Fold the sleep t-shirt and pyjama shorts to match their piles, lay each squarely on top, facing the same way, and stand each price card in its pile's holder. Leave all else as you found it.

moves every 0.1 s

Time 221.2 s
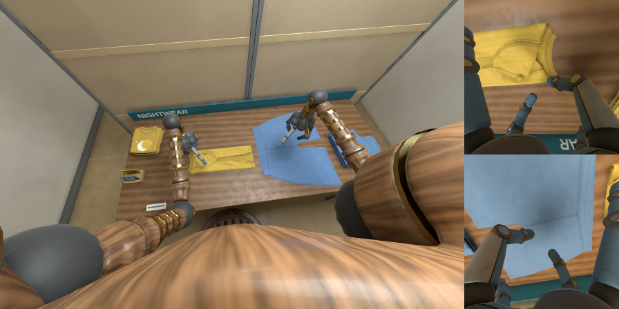C563 R594697387500600500437500578049t500466679i645500658m500534679r357500660e630638289 L433715369508600504427508432037t500528679i646500658m500472679r354500657e446669267

L498503487502517498500t500499500i501500500m500501500r501500500
L498504487502517498500
L499503487501516498500
L499503488501515498500
L498502489502514498500t500499500r497500497
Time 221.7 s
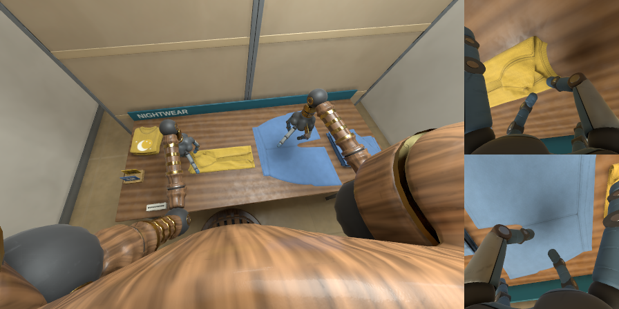C563 R594697387500600500437500578049t500466679i645500658m500534679r357500660e630638289 L433717363512599504410513459035t500527679i645500658m500473679r360500663e442671261

L498502490501513498500r497500498
L499502491501511499500i501500499m500501500r494500495
L499502492501509499500r495500496
L499502493501508499500r496500496
L499501494501507499500i502500498
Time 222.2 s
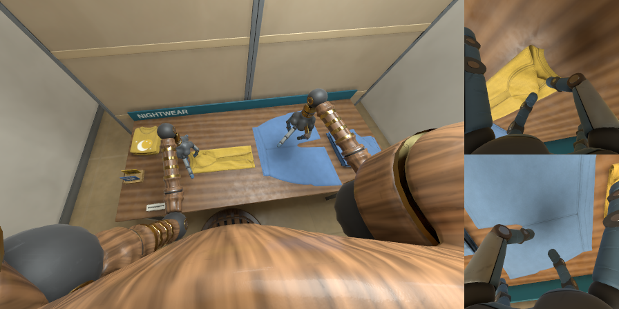C563 R594697387500600500437500578049t500466679i645500658m500534679r357500660e630638289 L433718359515599503404515477033t500526679i644500659m500474679r355500659e439671257

L499501495500506499500
L499501495500506499500r499500499
L499500496501505500500
hold
hold
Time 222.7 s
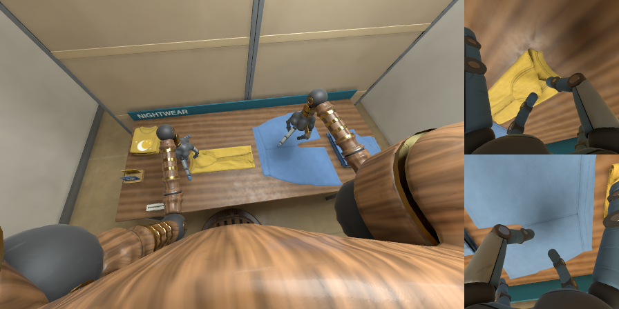C563 R594697387500600500437500578049t500466679i645500658m500534679r357500660e630638289 L432719358515599503402516485033t500526679i644500659m500474679r354500657e439672255

hold
R505498499 L500502499
R512498499 L500503499
R519498500 L500505499
R524498500m500499500r497500498 L501506499t500499499i502500498m500501499
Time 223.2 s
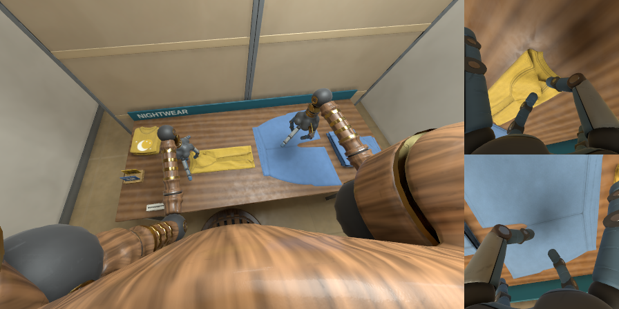C563 R601697387500600500437500578049t500466679i645500658m500534679r356500660e632637288 L433721358515599503402516485033t500526679i644500659m500474679r354500657e439672255

R531497500r496500496 L501508499t500499500i503500497m500501500
R536497500r498500498 L502510499
R541496500t500501500e513488496 L502512499
R544496501e514486496 L502512499
R542496501e512488498 L502511499500500499500
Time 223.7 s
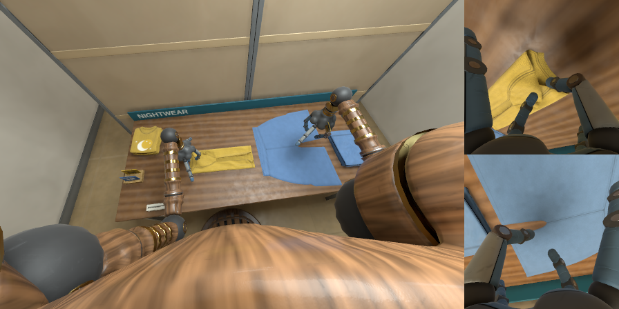C563 R623695388500600500437500578047t500467679i645500658m500533679r354500657e638632285 L434727358515599502402516485031t500525679i644500660m500475679r354500657e438672254

R538496500e510489499 L502510500
R532497500t500503499i499500501m500495498r502500502 L501509500
R527496500t500499500i501500500m500499500r501500500 L501507499
R519497499t500504499i499500501m500494498r502500502 L500505499
R513498499t500499501i500500499m500502501r499500499 L500503499
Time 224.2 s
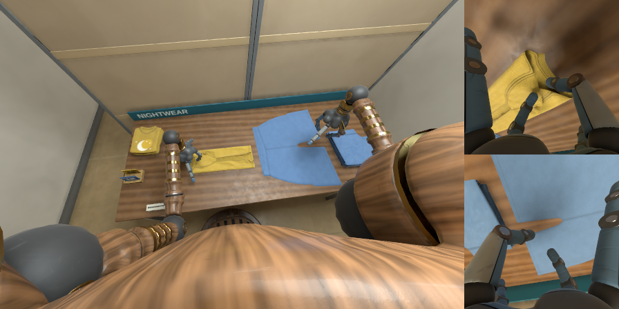C563 R638694388500600500437500578041t500469678i645500659m500530678r355500658e642627284 L435731358516599502402516485031t500525679i644500660m500475679r354500657e438672254

R507498499 L500502499
Ri504500496m500503501
Ri503500497r498500498
Ri503500497
R499499499r496500496
Ri503500497 L499501499
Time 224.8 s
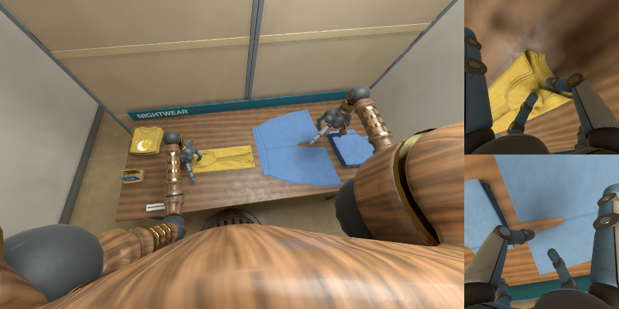C563 R640694389500600500437500578045t500467679i640500663m500532679r357500660e642627284 L435732358516599502402516485031t500525679i644500660m500475679r354500657e438672253

Ri503500497 L498504500
Ri503500497 L497507500
Ri503500497r496500496 L497508500
L497507499
Ri505500496 L498505499
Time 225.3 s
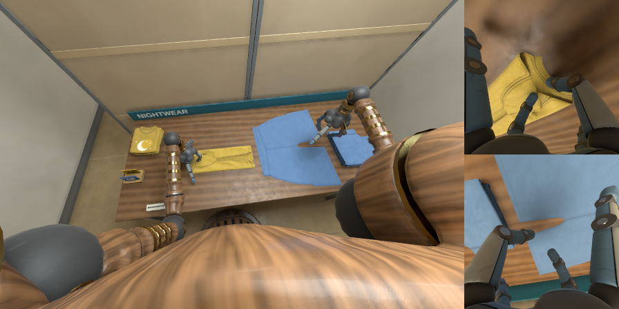C563 R640694389500600500437500578045t500467679i637500665m500532679r357500660e642627284 L434735358516599502402516485031t500525679i644500660m500475679r354500657e438672254

Ri506500495r497500497
hold
Ri505500496
Ri505500496r497500497 Lt500501500
Ri505500496 L499500499
Ri504500496
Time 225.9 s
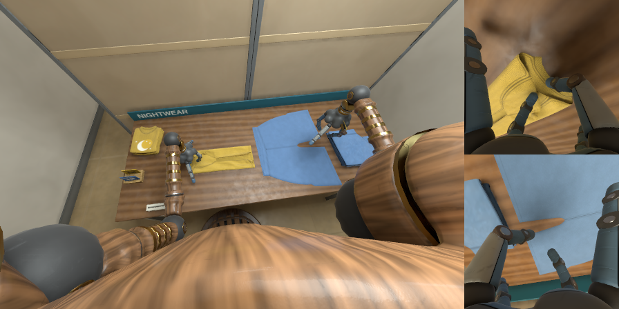C563 R640694389500600500437500578045t500467679i643500660m500532679r358500661e642627284 L434736359516599502402516485031t500525678i644500660m500475679r354500657e438672254

Rr497500497 L499501499
Ri503500497 Lt500501501
Ri503500497
Ri503500497r497500497 Lt500502501
Ri503500497
Ri503500497r497500497
Ri503500497r494500495 Lt500501500i502500498m500501499
L500500499500500499500t500494497i500500499m500511495r504500503
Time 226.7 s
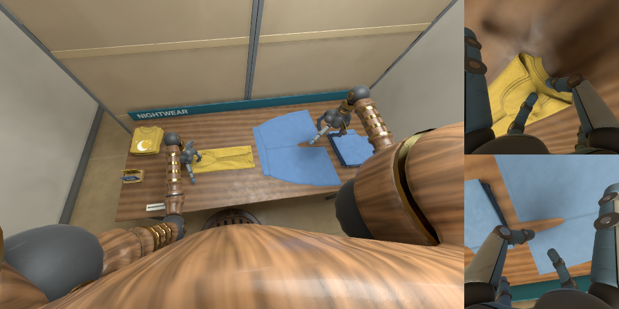C563 R639694389500600500437500578045t500467679i640500662m500532679r360500663e642627284 L434736359516599502402516485030t500525678i644500660m500475679r354500657e438672254

Ri503500497r493500493 Lt500486493i497500502m500522488r507500506
Ri506500494r497500497 L501500500501500498500t500478487i495500504m500532479r508500506
Rr498500498 L501500500501500498500t500479487i494500504m500529479r508500506
Ri507500494r496500496 L500500499500500498500t500487492i495500503m500518488r508500506
L501499499500500498500t500512508i512500490m500483512r492500494
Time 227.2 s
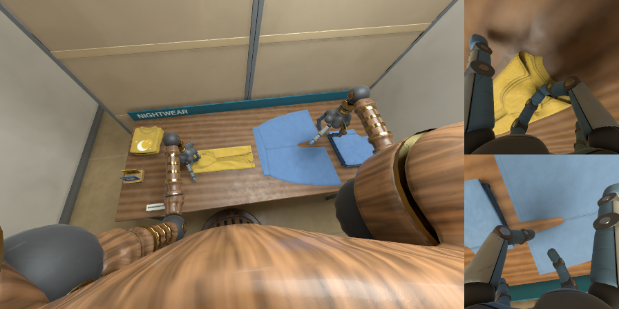C563 R640694389500600500437500578045t500467679i641500662m500532679r357500660e642627284 L435736359519598503403519485000t500510671i630500670m500497667r364500665e438672254

Ri503500497r496500496 L501499499501500498500t500510507
Ri503500497r497500497 L501500499501500498500t500500502i513500489m500495505r495500496
L500500499500500498500t500499502i505500496m500496504r496500497
Ri505500496r497500497 L501499499i505500496
Rr497500497 Lt500502502i505500496
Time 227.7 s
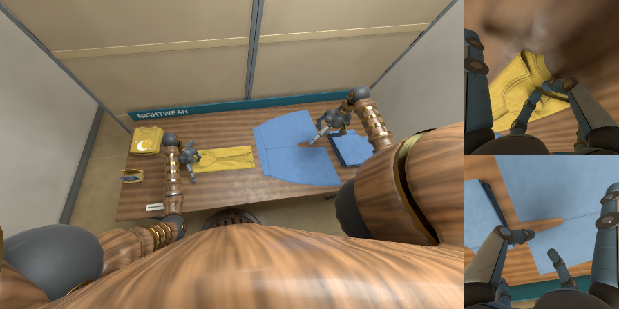C563 R640694389500600500437500578045t500467679i643500660m500532679r357500661e642627284 L436736359522598503404522485011t500515678i641500662m500485678r355500658e438672254

Ri503500497 L500500499i505500496
hold
Rr497500497 Lt500502501
L499499499t500503501i502500498m500498500
L499497499
Rr497500497 L499495499t500504501
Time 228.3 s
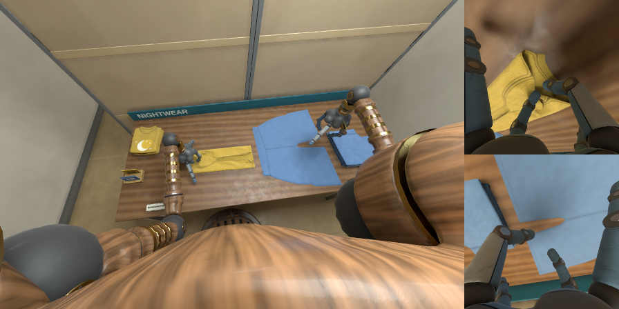C563 R640694389500600500437500578045t500467679i646500657m500532679r359500662e642627284 L436736359522598503404522485015t500517679i644500659m500483678r354500657e438672254

L499494499t500502501
Rr497500497 L499495499t500502500m500498501
Rr497500497
Rr497500497 L499498499t500503499m500496500
Rr497500497 L498498499t500502500
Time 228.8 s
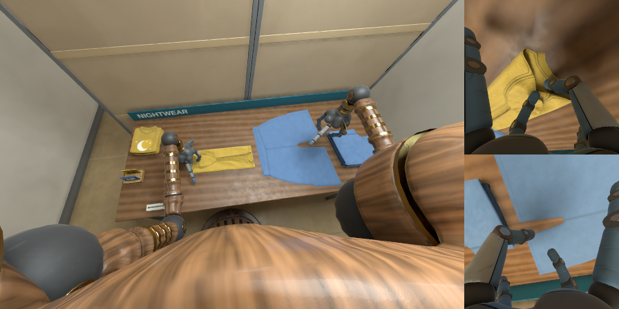C563 R640694389500600500437500578045t500467679i646500657m500532679r362500664e642627284 L436734359522598503404522485020t500521679i644500659m500481679r354500657e438672254

L497499498t500502500m500496500
Rr495500496 L495500498t500503500m500496500
Rr494500495 L494499498t500504500m500496500
L494499498t500504500m500496500
Rr495500496 L494499498
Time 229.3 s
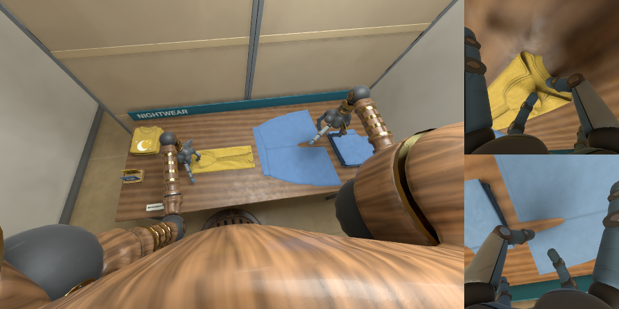C563 R640694389500600500437500578045t500467679i646500657m500532679r360500663e642627284 L433733358522598503404522485031t500526679i644500659m500475678r354500657e437672254

Rr495500496
Rr495500496
Rr497500497 L499500499
hold
hold
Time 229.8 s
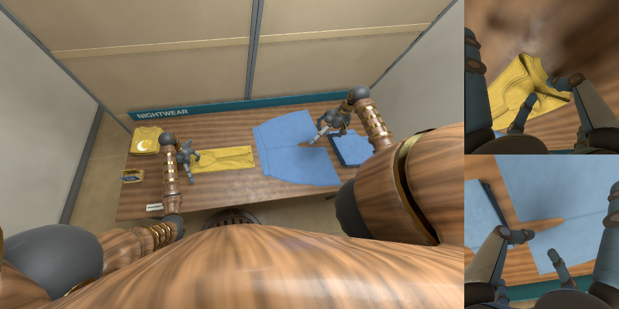C563 R640694389500600500437500578045t500467679i646500657m500532679r355500659e642627284 L432734358522598503404522485034t500527679i644500659m500473679r354500657e437672254

L500501499
L500503499
L499504499
L499505499
L499504499
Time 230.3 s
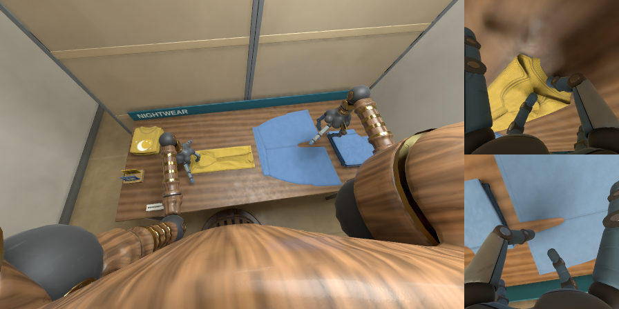C563 R640694389500600500437500578045t500467679i646500657m500532679r354500658e642627284 L432736358522598503404522485034t500527679i644500659m500473679r354500657e437672254

L499502499
L500502499
hold
Lt500502501
hold
Lt500501501i502500498m500501500
Lt500494497i499500500m500510495r503500503
L501501499501500498500t500487493i496500503m500521489r507500506
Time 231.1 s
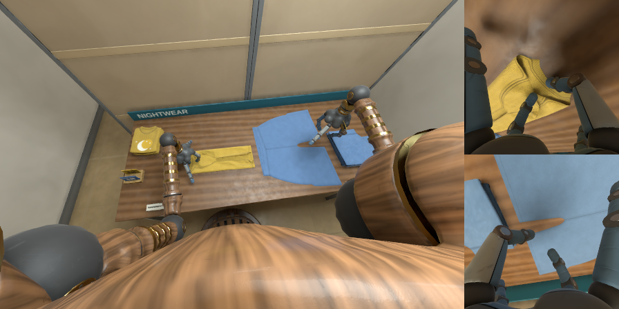C563 R640694389500600500437500578045t500467679i646500657m500532679r354500658e642627284 L432736358521598503404522485029t500524678i643500660m500476678r354500658e437672254

L501501499501500497500t500479488i494500505m500532480r507500506
L500500499t500480488i494500504m500529480r508500506
L501499499500500498500i495500503m500518487r508500506
L501499499500500497500t500512509i511500490m500483513r493500494
Lt500510506i515500488m500487510r492500493
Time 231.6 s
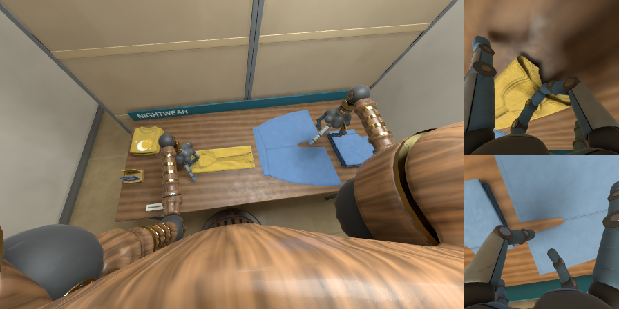C563 R640694389500600500437500578045t500467679i646500657m500532679r354500658e642627284 L433736358526597503405526485000t500511672i630500670m500496668r363500665e437672254

L500500500501500498500t500508506i518500486m500485511r491500493
L501500500501500498500t500501502r496500496
L501500499500500498500t500497501i505500496m500498502r498500498
L501500499500500498500t500498500m500500501
R499499499 L501501499501500498500t500500501
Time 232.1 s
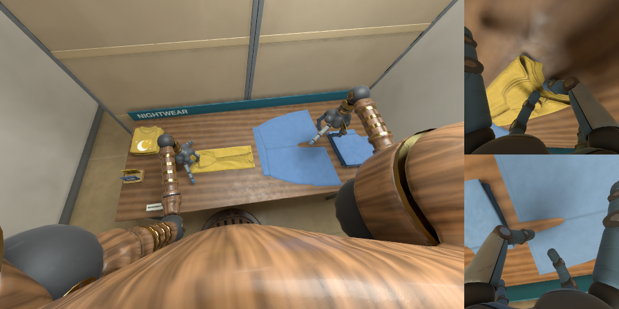C563 R640694389500600500437500578045t500467679i646500657m500532679r354500658e642627284 L434736359529596504406529485014t500516678i646500657m500482678r354500658e437672254

hold
L500500498500500499500t500502501i502500498
Lt500503501i502500498
hold
Lt500505502m500498500
L499500499500500501500t500506502i503500497
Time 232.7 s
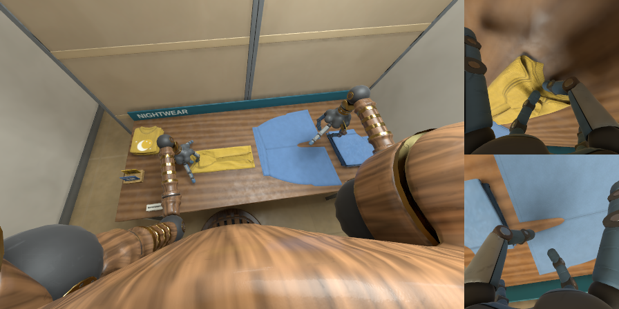C563 R640694389500600500437500578045t500467679i646500657m500532679r354500658e642627284 L434736359530595505406531486014t500516677i644500660m500483678r354500657e437672254

L498500499500500502500t500508502m500496500
L497500498500500503500t500508503
Lt500510503m500496501
L498501499499500502500t500509503
L497501499499500502500t500511503m500497501
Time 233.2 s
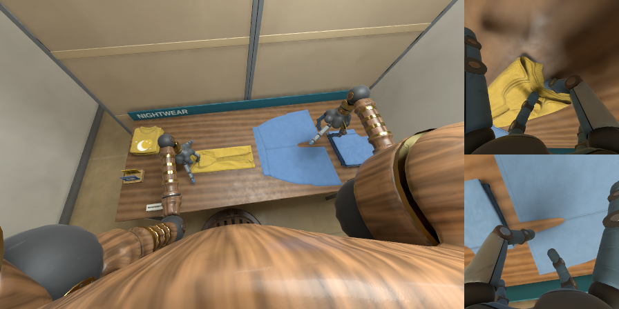C563 R639694389500600500437500578045t500467679i646500657m500532679r354500658e642627284 L434736359527596504405527485023t500521678i644500660m500478679r354500657e437672254

L497501499500500503500t500511503
L497501498500500503500t500512503m500497500
L497501498500500502500t500511503m500497500
L497501498499500502500t500512503m500496500
L497502498499500502500
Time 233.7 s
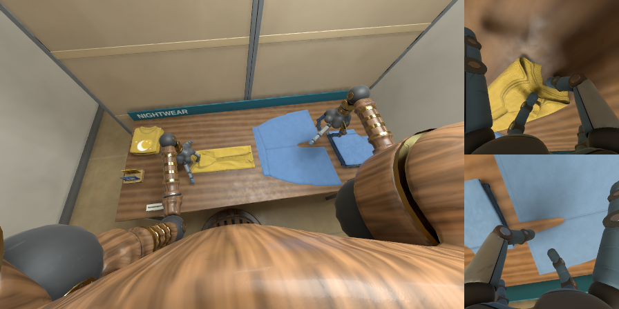C563 R639694389500600500437500578045t500467679i646500657m500532679r354500658e642627284 L433736358522597503404522485033t500527678i644500660m500475679r354500657e437672254

L497502499500500502500
hold
Lt500508504
Lt500507504
Lt500506504
L498500499
L498496498t500506503
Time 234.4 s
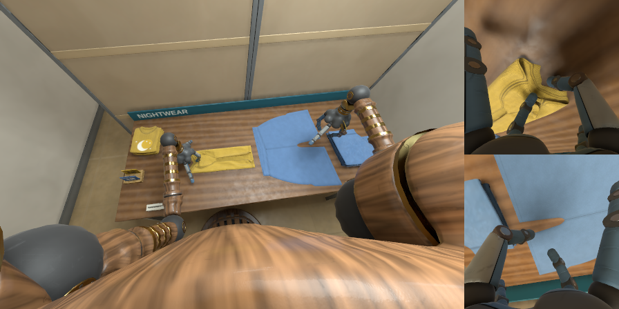C563 R639694389500600500437500578045t500467679i646500657m500532679r354500658e642627284 L432736359520598503403520486036t500529679i644500660m500473679r354500657e437672254

L498493498
L499494499500500500500t500501501
L501495500t500495498
L503496499500500501500t500493498m500501500
L506498499500500502500t500494497i502500498m500502499
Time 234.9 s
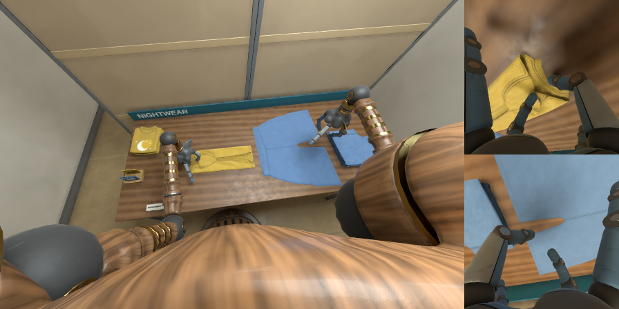C563 R640694389500600500437500578045t500467679i646500657m500532679r354500658e642627284 L433733358519598503403520485037t500530680i644500660m500473679r354500657e437672254

L509499499500500502500t500493497i501500499m500507497r502500502
L510499500500500502500t500498500i503500497m500501500r499500500
Li504500496
hold
L499500499
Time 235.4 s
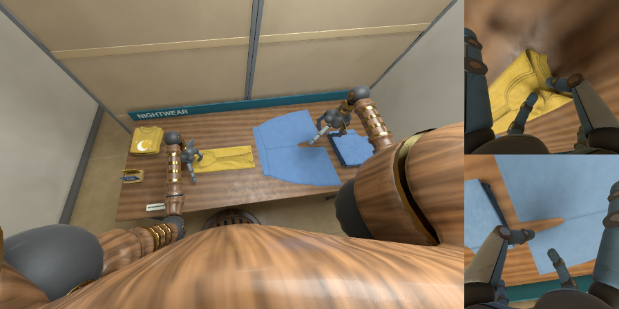C563 R639694389500600500437500578045t500467679i646500657m500532679r354500658e642627284 L436733358517599503403517485031t500526679i643500660m500475679r353500657e438672253

hold
hold
L499501499
L499502499
L499504499
L500505499
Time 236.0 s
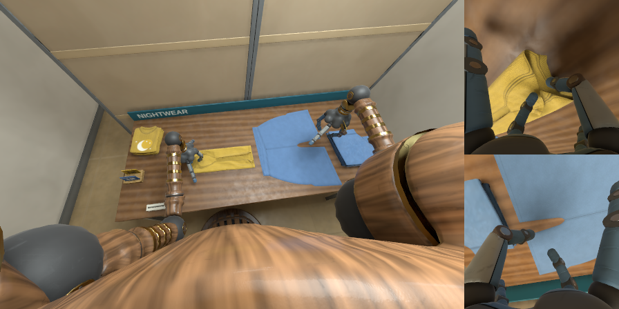C563 R639694389500600500437500578045t500467679i646500657m500532679r354500658e642627284 L436734358517599502403517485031t500526679i643500660m500475679r353500657e438672253

L500506499
L499505499
L499504499
L500504498t500501500
L500503498
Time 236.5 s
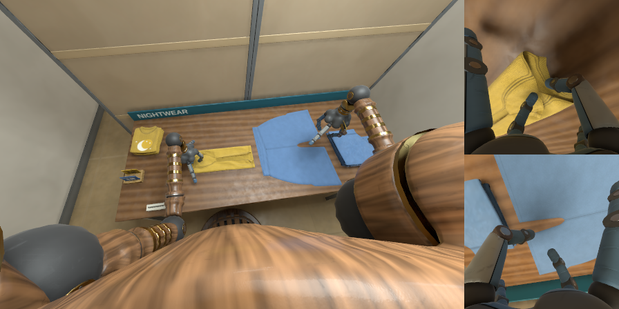C563 R639694389500600500437500578045t500467679i646500657m500532679r354500658e642627284 L436736359516599503402516485029t500523678i643500660m500475679r353500657e438672253

Lt500503501
Lt500504502
Lt500505502m500499500
Lt500503501i503500497m500501499
L500502499500500499500t500497499i501500499m500508496r503500503
L500502499500500498500t500491496i498500502m500517492r507500506
L501502499t500483491i496500503m500528484r507500506
L501500499500500498500t500479486i494500505m500532477r508500506
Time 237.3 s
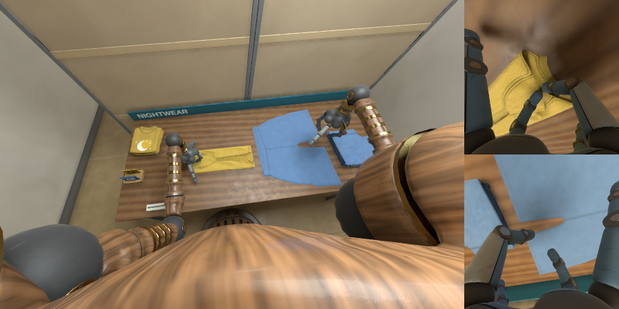C563 R639694389500600500437500578045t500467679i646500657m500532679r354500658e642627284 L437737358518598503403518485000t500511671i639500664m500495668r360500662e438672253

L501499499500500497500t500484490i492500506m500522484r508500506
Lt500492496i492500506m500511494r508500506
L500499499501500498500t500512508i510500492m500482512r491500492
Lt500508505i511500491m500489509r490500492
L500500499500500498500t500507505i511500491m500485510r489500491
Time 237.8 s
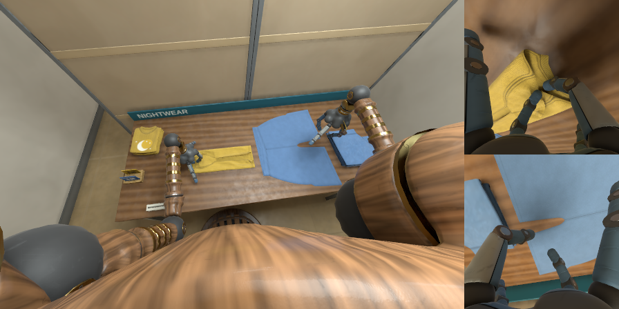C563 R640694389500600500437500578045t500467679i646500657m500532679r354500658e642627284 L437737359522598503404522485012t500518676i642500661m500486676r357500660e437672253

L501500500500500498500t500501502m500494504
L501500499501500498500t500500502i504500496
L501501499t500499501i502500498m500500501
L501501499500500498500
Lt500499500m500502499
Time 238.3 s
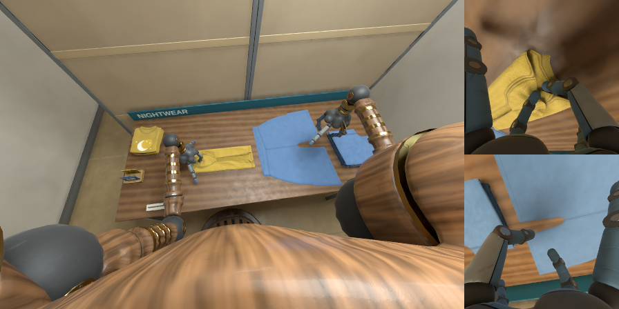C563 R639694389500600500437500578045t500467679i646500657m500532679r354500658e642627284 L438736359525597504404525485012t500514677i643500660m500483678r355500658e437672253

Lt500496499i500500499m500507496r504500503
Lt500493497i496500504m500512493r508500506
Li492500506m500511494r508500506
Li492500506m500506497r508500506
Lt500499500i492500506m500501500r508500506
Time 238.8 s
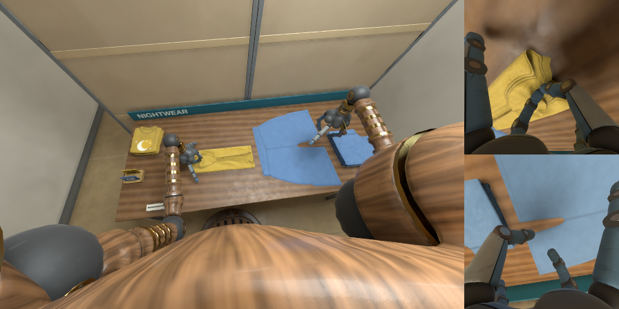C563 R640694389500600500437500578045t500467679i646500657m500532679r354500658e642627284 L438737359525597503404525485000t500509675i635500667m500492673r364500665e437672253

Lt500501501i492500505m500499501r508500505
Lt500501501i493500505m500498501r508500505
L499497499t500502501i498500501m500497502r502500501
L499494499t500504502i509500494m500495503r492500495
L500493499t500509503m500491504r484500489
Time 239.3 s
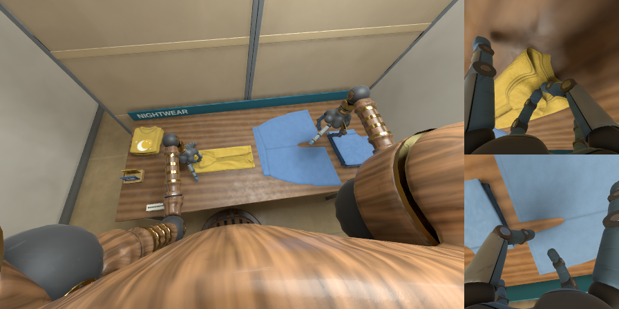C563 R640694389500600500437500578045t500467679i646500657m500532679r354500658e642627284 L438735359525597503404525485005t500512677i631500670m500488676r366500667e437672253

L500493499t500506502i518500486m500494503r485500489
L499495499t500508501i512500490m500491502
L499497499500500501500t500501500i509500492m500497501
L499497499500500502500t500506500m500493500
L499497499500500502500t500501500i504500496m500498500
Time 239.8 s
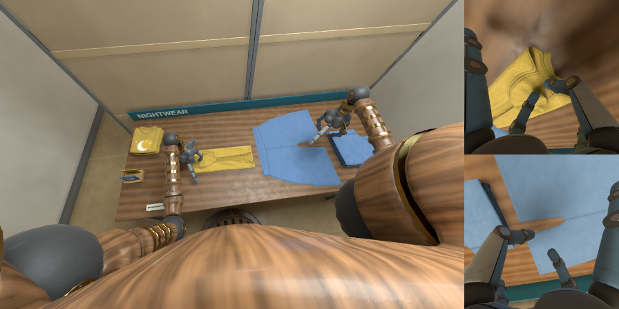C563 R640694389500600500437500578045t500467679i646500657m500532679r354500658e642627284 L438733359523597503404523485023t500521679i643500660m500479678r354500658e437672253

L499498499500500502500t500506500m500494500
L499498499500500502500t500502500i504500496m500498500
L499498499499500502500t500506500m500494500
L498498499499500503500t500501500m500498500
Lt500505500m500494500
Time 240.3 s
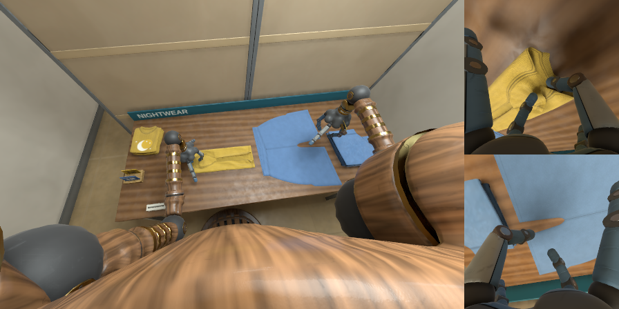C563 R639694389500600500437500578045t500467679i646500657m500532679r354500658e642627284 L438732359518598502403519485033t500526679i643500660m500474678r354500658e438672254

L498499498500500502500t500502500m500498500
L498499498500500502500t500506500m500494500
L498498499500500502500t500502500m500498500
L497499499500500503500t500505500m500494500
L497499499t500502500m500498500
